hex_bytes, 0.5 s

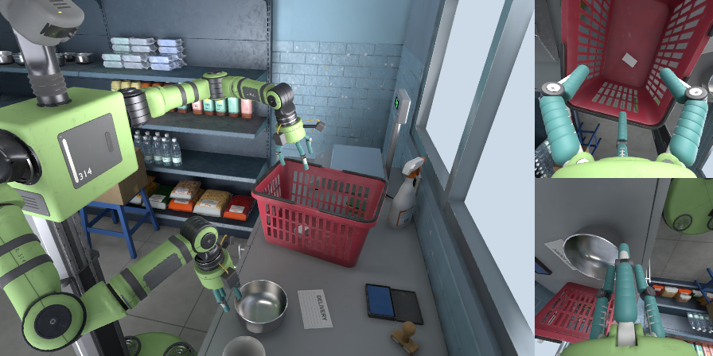R -94 667 565, 21 97 10, -92 23 -31, 36. L 109 477 949, 31 95 1, 25 -7 -97, 102. Camera 770, 0 49 87, 100 0 0

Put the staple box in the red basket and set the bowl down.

7EE86B6118117FD80500E800800800800800800000
